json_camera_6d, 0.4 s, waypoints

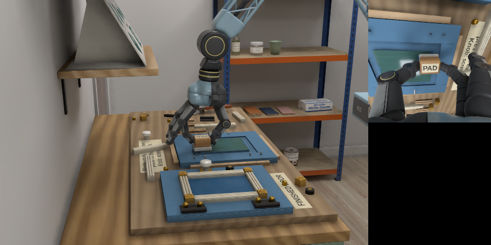R 54 44 1310, -9 96 28, -99 -6 -14, 42, tips 0 -33 175, 30 100 175, 0 32 177, -30 94 176. Base. Camera 507, -1 -95 -30
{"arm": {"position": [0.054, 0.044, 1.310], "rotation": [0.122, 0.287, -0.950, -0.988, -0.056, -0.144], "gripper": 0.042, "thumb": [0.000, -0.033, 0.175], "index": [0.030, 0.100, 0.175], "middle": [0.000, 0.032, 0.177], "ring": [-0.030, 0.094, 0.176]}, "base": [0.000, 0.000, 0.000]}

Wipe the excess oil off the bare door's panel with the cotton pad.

{"arm": {"position": [0.105, 0.050, 1.303], "rotation": [0.128, 0.290, -0.948, -0.987, -0.053, -0.149], "gripper": 0.028, "thumb": [0.000, -0.012, 0.168], "index": [0.030, 0.099, 0.175], "middle": [0.000, -0.001, 0.164], "ring": [-0.030, 0.094, 0.176]}, "base": [0.001, 0.000, 0.000]}
